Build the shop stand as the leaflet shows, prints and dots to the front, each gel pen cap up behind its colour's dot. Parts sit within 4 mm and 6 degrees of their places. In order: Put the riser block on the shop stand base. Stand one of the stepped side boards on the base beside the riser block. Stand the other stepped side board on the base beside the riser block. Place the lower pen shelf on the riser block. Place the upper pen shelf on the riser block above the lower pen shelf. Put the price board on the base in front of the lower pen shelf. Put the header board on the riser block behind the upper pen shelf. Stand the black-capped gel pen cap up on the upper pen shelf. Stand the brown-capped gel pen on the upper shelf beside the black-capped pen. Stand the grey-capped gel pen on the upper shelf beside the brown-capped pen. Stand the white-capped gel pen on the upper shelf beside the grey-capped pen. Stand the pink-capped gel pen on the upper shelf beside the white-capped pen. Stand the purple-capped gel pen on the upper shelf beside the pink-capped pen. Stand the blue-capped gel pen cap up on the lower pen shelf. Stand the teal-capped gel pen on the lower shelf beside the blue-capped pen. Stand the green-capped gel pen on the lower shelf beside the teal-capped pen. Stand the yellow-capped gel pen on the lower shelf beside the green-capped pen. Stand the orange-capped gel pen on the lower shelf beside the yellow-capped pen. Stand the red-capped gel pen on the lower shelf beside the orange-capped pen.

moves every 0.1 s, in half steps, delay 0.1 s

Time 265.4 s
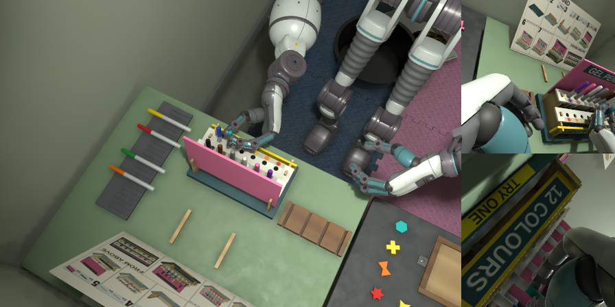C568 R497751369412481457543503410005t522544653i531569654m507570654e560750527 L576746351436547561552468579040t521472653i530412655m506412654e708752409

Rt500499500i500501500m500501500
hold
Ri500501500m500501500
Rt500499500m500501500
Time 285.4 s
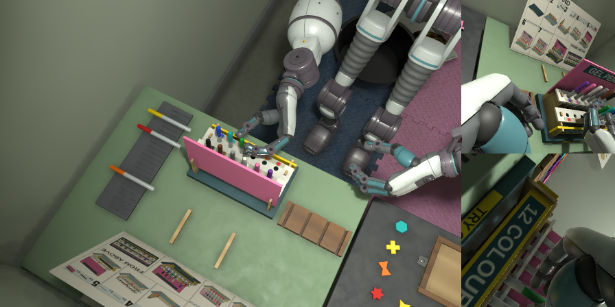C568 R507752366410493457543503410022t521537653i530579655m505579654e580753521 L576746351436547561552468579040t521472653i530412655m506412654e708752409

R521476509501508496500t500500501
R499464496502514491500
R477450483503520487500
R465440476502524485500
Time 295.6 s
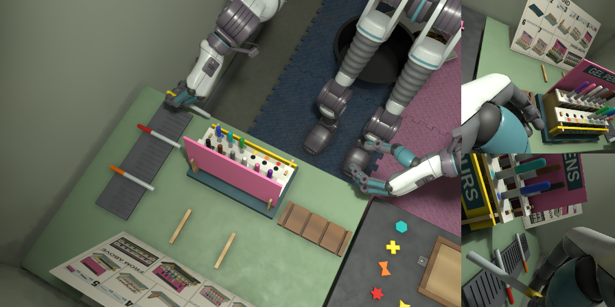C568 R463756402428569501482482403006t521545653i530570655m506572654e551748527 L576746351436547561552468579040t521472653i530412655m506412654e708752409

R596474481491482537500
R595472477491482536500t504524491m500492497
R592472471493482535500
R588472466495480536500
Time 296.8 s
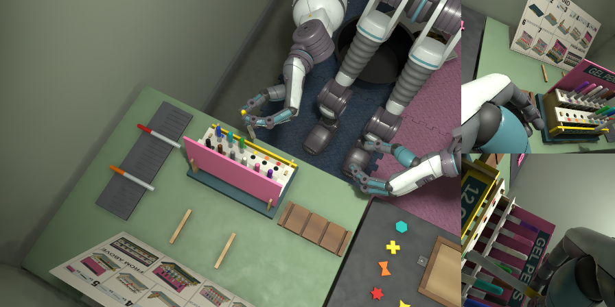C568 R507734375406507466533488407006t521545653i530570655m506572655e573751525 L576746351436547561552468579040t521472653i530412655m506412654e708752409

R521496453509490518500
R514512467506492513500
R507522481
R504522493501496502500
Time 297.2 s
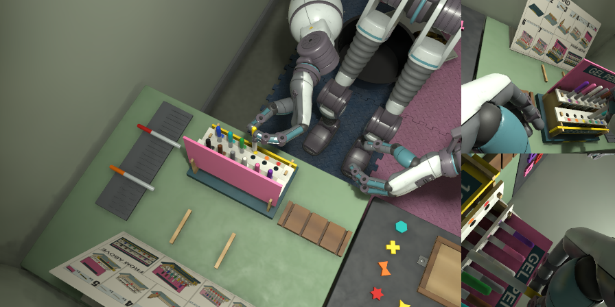C568 R512731362409494458542501409006t521545653i530570655m506572655e563753519 L576746351436547561552468579040t521472653i530412655m506412654e708752409

R502514499
R500506500
hold
hold
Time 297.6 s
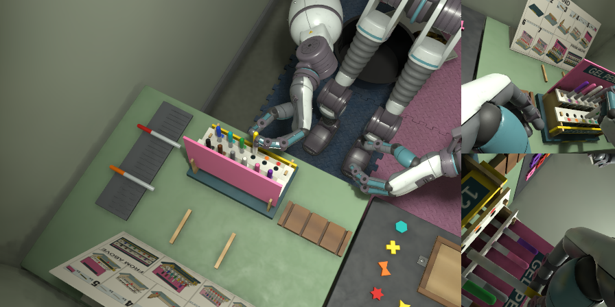C568 R513734361410493457543502410006t521545653i530570655m506572655e564754519 L576746351436547561552468579040t521472653i530412655m506412654e708752409

hold
R498502501495500503500
R499506502491500505500
R501510502491500505500
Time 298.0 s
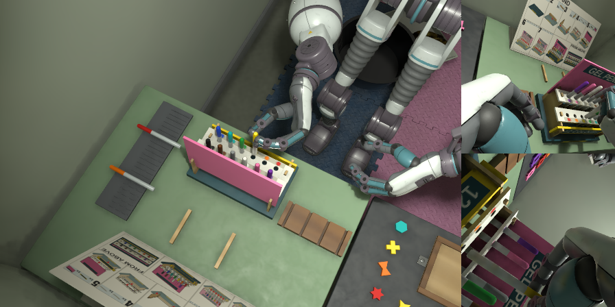C568 R513734361410493457543502410006t521545653i530570655m506572655e565754519 L576746351436547561552468579040t521472653i530412655m506412654e708752409

R501510502493500504500
R498510501
R500512500
R500508500
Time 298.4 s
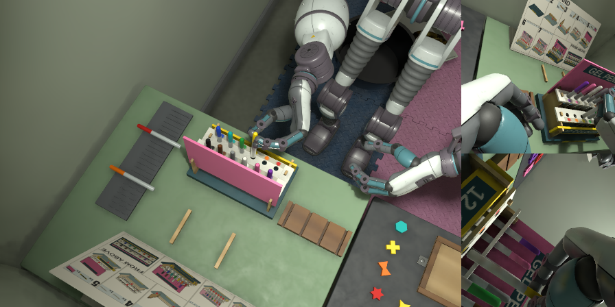C568 R512736361410488457543498410006t521545653i530570655m506572655e578754518 L576746351436547561552468579040t521472653i530412655m506412654e708752409

R500510500
R500508500
R500508500
hold
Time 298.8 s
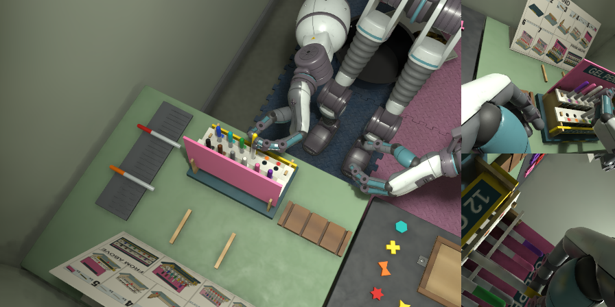C568 R512737361410488457543498410006t521545653i530570655m506572655e580754517 L576746351436547561552468579040t521472653i530412655m506412654e708752409

hold
hold
Re496500501
Re481498505
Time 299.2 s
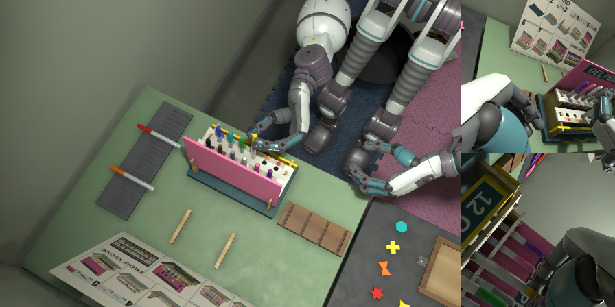C568 R512738361410488457543498410006t521545653i530570655m506572655e581754517 L576746351436547561552468579040t521472653i530412655m506412654e708752409

Re461498510
R500502500t505524491i499482493m500492496e449496511
Re443496513
Re441494512
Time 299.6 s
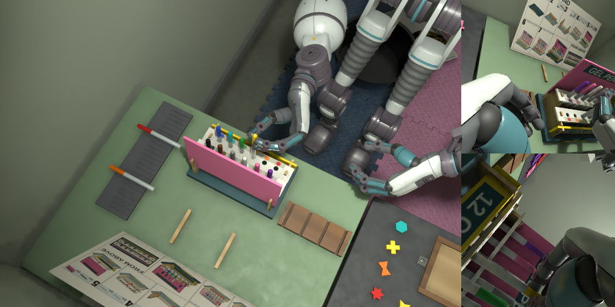C568 R512738361410488457543498410006t522545653i530570655m506572655e575754519 L576746351436547561552468579040t521472653i530412655m506412654e708752409

R500508500e469496506
R500520500e508500500
R500536500e526502497
R500542500e532502498
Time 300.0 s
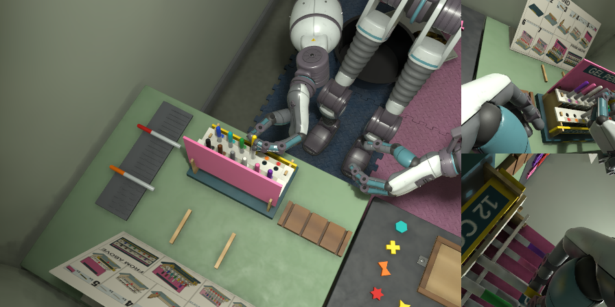C568 R512741361410488457543498410006t522545653i530570655m506572654e569753520 L576746351436547561552468579040t521472653i530412655m506412654e708752409

R500544500500502500500e536502495
R500542500e530502494
R500534500e512500499
R500526500e497500503
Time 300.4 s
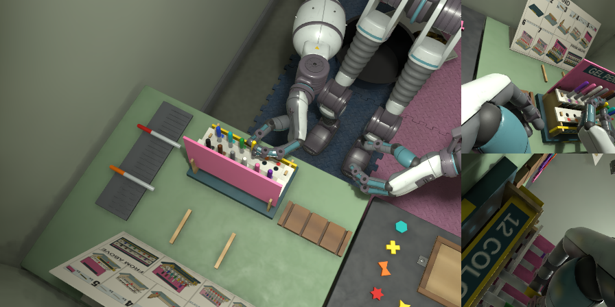C568 R512748361410488458542498409006t522545653i530570655m506571654e576754519 L576746351436547561552468579040t521472653i530412655m506412654e708752409

R500512500e494500502
Re498500501
hold
hold
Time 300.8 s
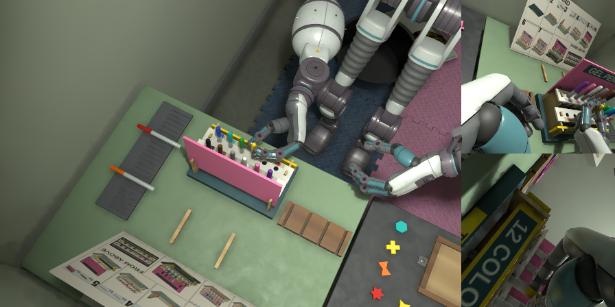C568 R512752361410488458543498410006t522545653i530570655m506571654e575754519 L576746351436547561552468579040t521472653i530412655m506412654e708752409

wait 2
Rt502515495i500489496m500496498
Rt500503500i500498500m500499500
Rt500499500i500501500m500501500
hold
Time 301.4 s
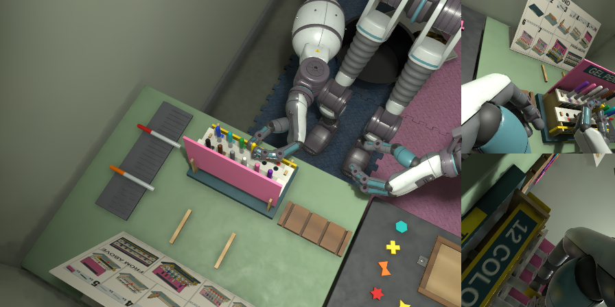C568 R512752361410488458543498410007t522544654i530571656m506572654e575754519 L576746351436547561552468579040t521472653i530412655m506412654e708752409

Rt500500499i500501499m500501499
Rt500500499m500501500
Rt500497500i500504500m500504500
R500502500t500493500i499509500m500507501
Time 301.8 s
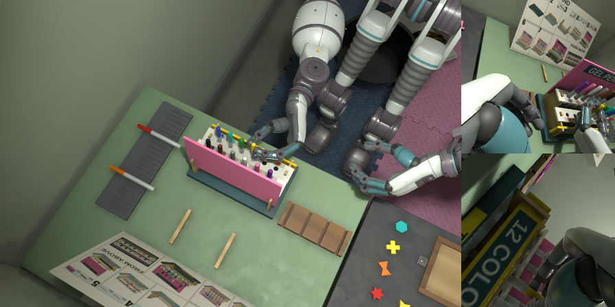C568 R512752361410488458543498410011t521542653i530573655m506573654e575754519 L576746351436547561552468579040t521472653i530412655m506412654e708752409

Rt500494500i499507500m500506500
R502500501t500497500i500503500m500502500
R512498505
R522496511t500501500
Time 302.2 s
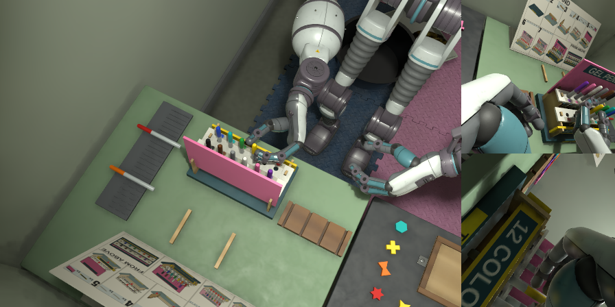C568 R512752361410488458543498410024t521536653i530580655m505580654e575754520 L576746351436547561552468579040t521472653i530412655m506412654e708752409

R531494517499500498500
R534488520499502496500i500499500
R522478513497504490500e527496509
R501466504495506483500e503502497
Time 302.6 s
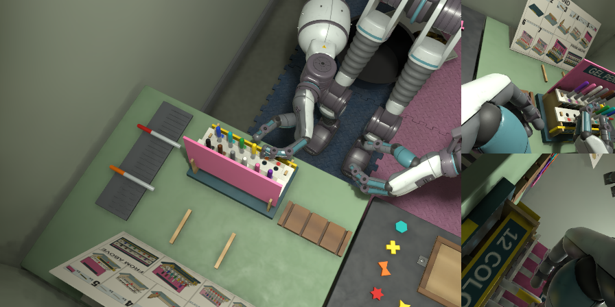C568 R518751364410489458542497409022t521537653i530580655m506579654e579752523 L576746351436547561552468579040t521472653i530412655m506412654e708752409

R480454495493508475500e474506486
R467448492492510471500e449510478
R460440490491512467500e434512470
R460438490492512463500e430514463
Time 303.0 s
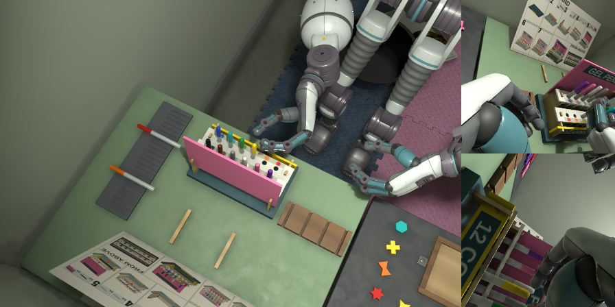C568 R515743364407501464536487408022t521537653i530579655m506579654e575753521 L576746351436547561552468579040t521472653i530412655m506412654e707752409

R460430488492512463500
R460434488492512463500
R455436487490512461500
R453438486492512461500
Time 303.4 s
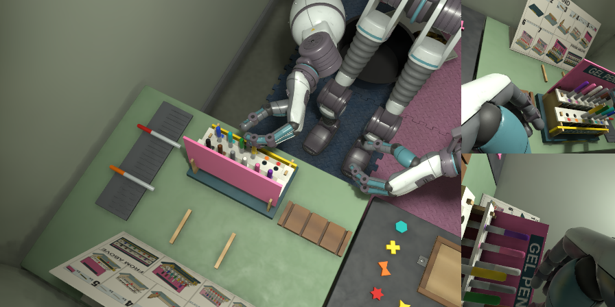C568 R507731363407523471523474406022t521537653i530579655m506579654e562756512 L576746351436547561552468579040t521472653i530412655m506412654e708752409

R448440483492512461500
R445442479492510463500
R439448475492510463500
R436454469494510460500
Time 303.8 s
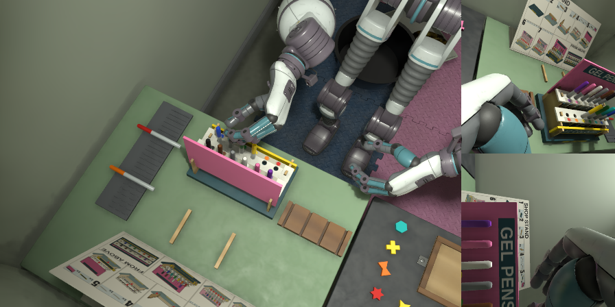C568 R498721360413543475509465407022t521537653i530579655m506579654e553759495 L576746351436547561552468579040t521472653i530412655m506412654e708752409

R428462461494508460500
R422468455494506460500
R411482447494504460500
R404496441494504460500
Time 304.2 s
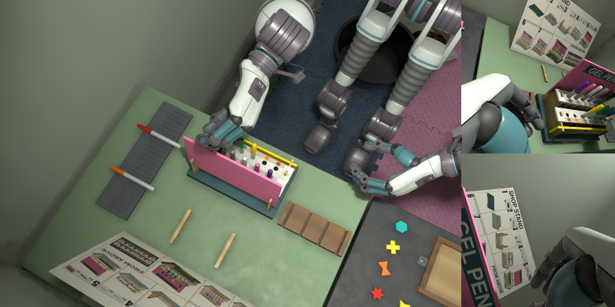C568 R483713352429566477491459409022t521537653i530579655m506579654e541758474 L576746351436547561552468579040t521472653i530412655m506412654e708752409

R402518443492502461500
R404538451492502461500
R413564467490502463500
R421580482489502466500
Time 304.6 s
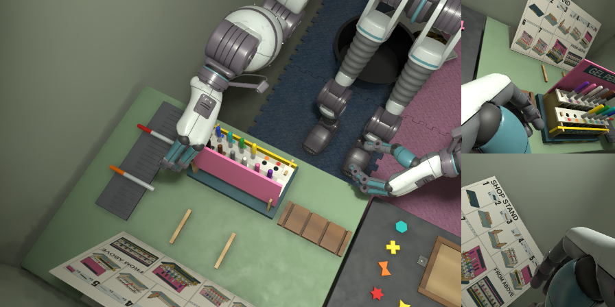C568 R467715342447581475480459411022t521537653i530579655m506579654e531753459 L576746351436547561552468579040t521472653i530412655m506412654e708752409

R432598495488502470500
R441604503489504474500e513508519
R451610509490504478500e519510524
R456610512490504478500e517508524
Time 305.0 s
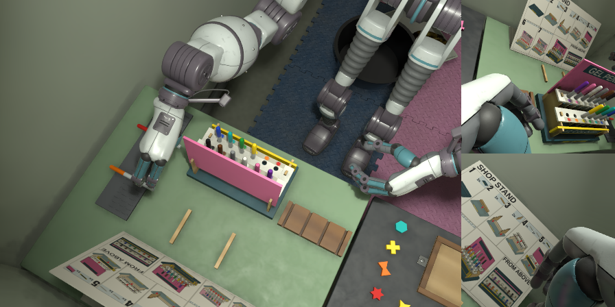C568 R451734339469590469468459415022t521537653i530579655m506579654e529753460 L576746351436547561552468579040t521472653i530412655m506412654e708752409

R460608515490504478500e511506524
R464602514492504477500e507504517
R477588508492504477500
R488570501494504477500
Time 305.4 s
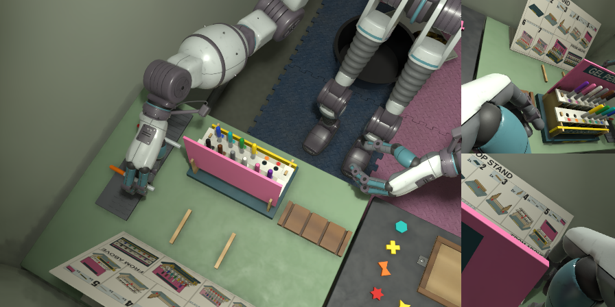C568 R444756341483592464459460418022t521537653i530579655m506579654e531754464 L576746351436547561552468579040t521472653i530412655m506412654e708752409

R499558496494504477500
R503550495496504478500e497500503
R505540497497504480500e489498513
R504528499498504484500e486496516
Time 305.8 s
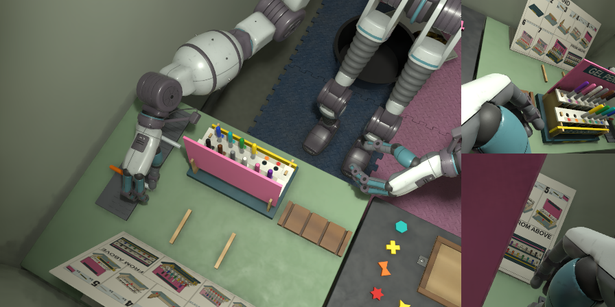C568 R444768340497592460451464421022t521537653i530579655m506579654e532754464 L576746351436547561552468579040t521472653i530412655m506412654e708752409

R504516499e492498510
hold
hold
hold
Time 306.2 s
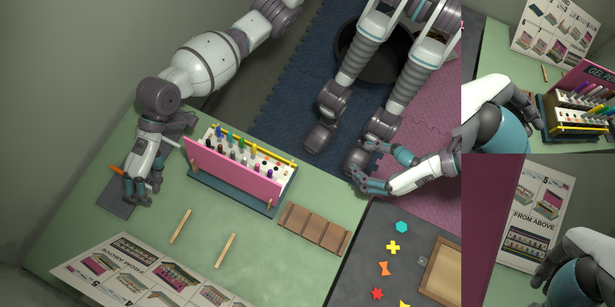C568 R445773340503591459447467422022t521537653i530579655m506579654e530753466 L576746351436547561552468579040t521472653i530412655m506412654e708752409

hold
R501510498
R503518497
R501524498
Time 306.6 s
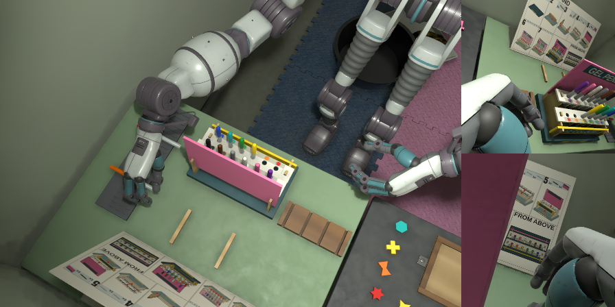C568 R445773340503591459447466422022t521537653i530579655m506579654e530753466 L576746351436547561552468579040t521472653i530412655m506412654e708752409

R494518502
R480510510
R469504516
R462500522
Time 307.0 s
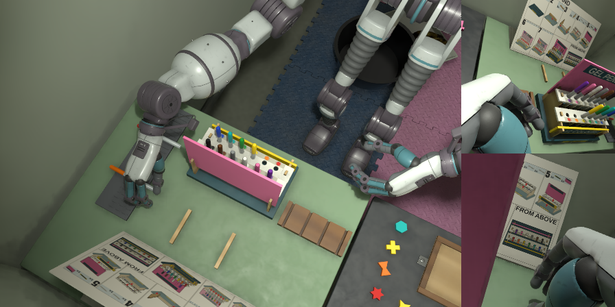C568 R444777340503591459447467422022t521537653i530579655m506579654e530753466 L576746351436547561552468579040t521472653i530412655m506412654e708752409

R464500522
R466500519
R473500514
R482498509
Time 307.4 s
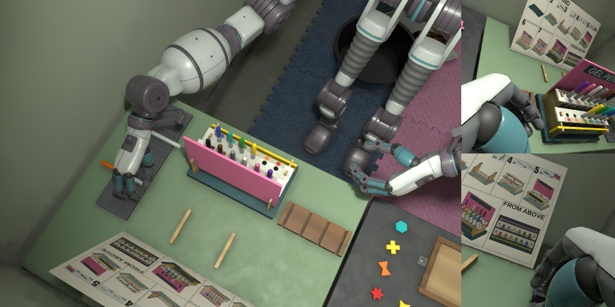C568 R436777344503591459447467422022t521537653i530579655m506579654e525751469 L576746351436547561552468579040t521472653i530412655m506412654e708752409

R489492507
R491482506
R486472510504500501500
R474476517511498503500
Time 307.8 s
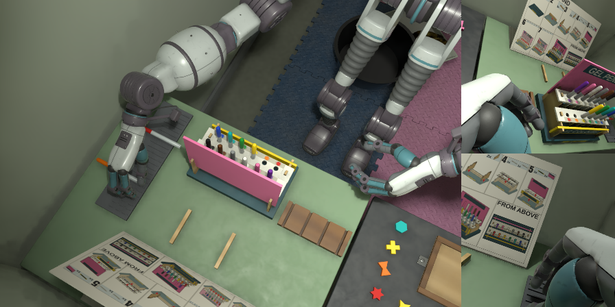C568 R433775346503591459447467422022t521537653i530579655m506579654e522750469 L576746351436547561552468579040t521472653i530412655m506412654e708752409

R461488525520498505500e462480498
R447500535529498507500
R442506540533498508500
R437508544537498509500
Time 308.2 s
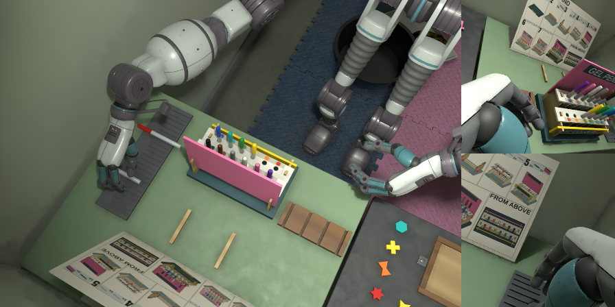C568 R427772350501595468448473419022t521537653i530579655m506579654e515747469 L576746351436547561552468579040t521472653i530412655m506412654e708752409

R439510543537498507500
R446508537531498506500
R456510530524498506500
R472518520518500504500
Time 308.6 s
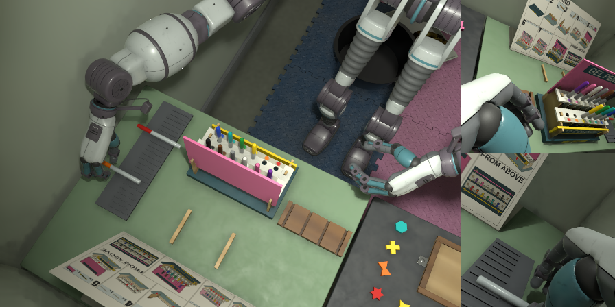C568 R414774361496600494451493413022t521537653i530579655m506579654e503739469 L576746351436547561552468579040t521472653i530412655m506412654e708752409

R482524511511500503500
R493530506
R497524503
R500514500
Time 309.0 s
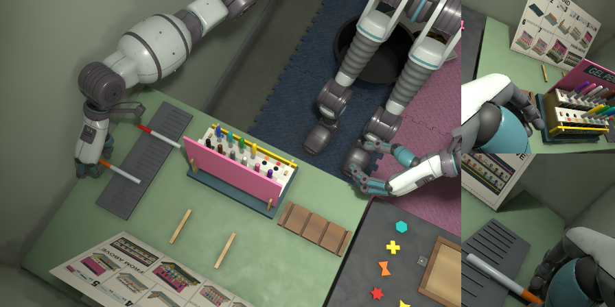C568 R409779364494600503451500413022t521537653i530579655m506579654e500737468 L576746351436547561552468579040t521472653i530412655m506412654e708752409

hold
hold
hold
R502500499t500504500i500495500m500497500
R502500499500502500500t500505500i500493500m500495500
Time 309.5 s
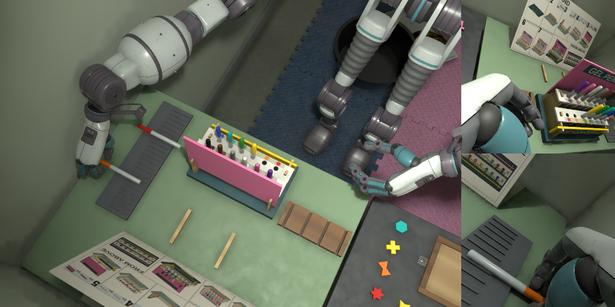C568 R409781364494600503451499413022t521537653i530579655m506579654e501737468 L576746351436547561552468579040t521472653i530412655m506412654e708752409

Rt500505500i500493499m500495500
Rt500505500i500493499m500495500
Rt500505500i500494500m500495500
Rt500499500i500499500m500495500
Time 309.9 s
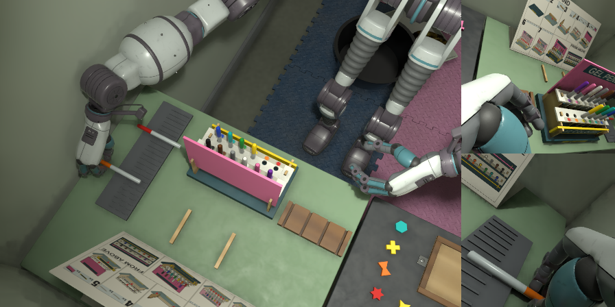C568 R410781364494600503450499413010t521542654i530572655m506573655e501737468 L576746351436547561552468579040t521472653i530412655m506412654e708752409

Rt500503499i500497499m500499500
Rt501512496i499492497m500498498
Rt502521493i499487495m501496497
Rt503526491i499484494m501493497
